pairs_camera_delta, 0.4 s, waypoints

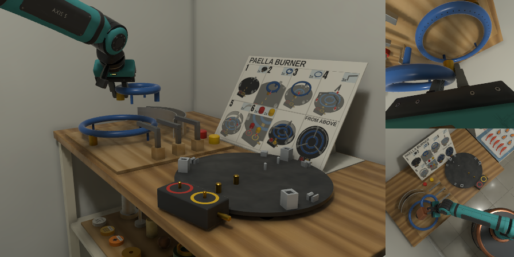R -222 -108 1103, -1 58 81, -100 0 -1, 24. Camera 327, 0 -97 -25

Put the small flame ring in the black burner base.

position x=+120 y=+33 z=-138 rotation rx=-0.2 ry=-21.6 rz=-5.7 grip=-24
